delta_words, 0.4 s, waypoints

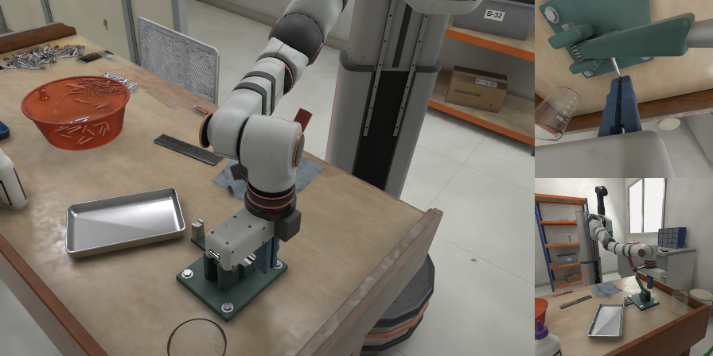R 21 506 440, 0 100 -1, 66 0 75, 4. Camera 578, 3 62 78, 100 -4 0

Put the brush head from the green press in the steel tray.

R left 12 up 37 near 12 tipaway 1 close 4
